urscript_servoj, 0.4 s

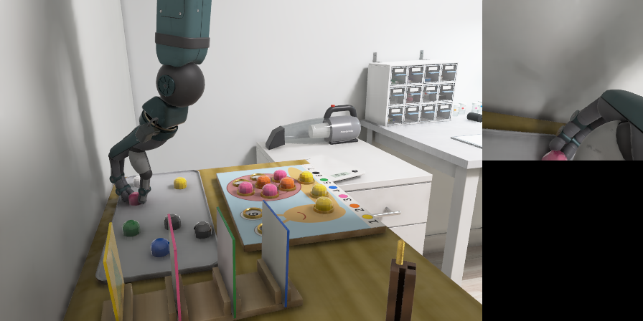R joints 24 89 81 -28 0, 573 -210 822, 2 -1 -100, 91 -40 2, 20, tips 15 30 124, 21 63 126, 4 65 125. Torso joints 919. Camera 323 413 1085, 7 -95 -30, -100 -7 -4
servoj([0.4167, 1.5526, 1.4198, -0.4950, -0.0010])
rq_move(202)
set_thumb([0.015, 0.030, 0.124])
set_index([0.021, 0.063, 0.126])
set_middle([0.004, 0.065, 0.125])
set_torso([0.919])

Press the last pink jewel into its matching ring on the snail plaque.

servoj([0.4667, 1.4269, 1.6189, -0.5692, -0.0004])
rq_move(242)
set_thumb([0.016, 0.038, 0.122])
set_index([0.020, 0.057, 0.123])
set_middle([0.004, 0.061, 0.124])
